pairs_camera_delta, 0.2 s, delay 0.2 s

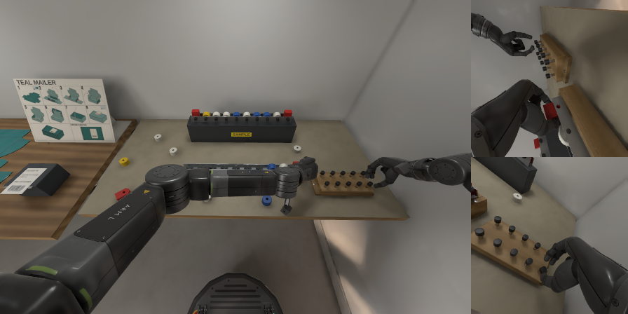R 506 84 610, -5 68 73, 1 -73 68, 26, tips 15 26 124, 24 67 125, 6 67 126, -10 40 66, -22 39 60. L 244 38 653, 1 -24 97, -100 -1 1, 16, tips 15 -24 124, 15 -65 125, 7 -45 63, -10 -42 56, -22 -42 51. Base. Head 0 45. Camera 586, 0 -68 -73

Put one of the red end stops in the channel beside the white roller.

R: position x=+0 y=+13 z=+13 grip=-15 thumb thumb_x=+0 thumb_y=+6 thumb_z=+0 index index_x=+0 index_y=-9 index_z=+0 middle middle_x=+0 middle_y=-10 middle_z=+0 ring ring_x=+0 ring_y=+0 ring_z=+0 little little_x=+0 little_y=+0 little_z=+0 | L: position x=+0 y=-2 z=-2 grip=+4 thumb thumb_x=+0 thumb_y=+2 thumb_z=+0 index index_x=+0 index_y=-2 index_z=+0 middle middle_x=+0 middle_y=+0 middle_z=+0 ring ring_x=+0 ring_y=+0 ring_z=+1 little little_x=+0 little_y=+0 little_z=+0 | base forward=+0 left=+0 turn_left=+0.0
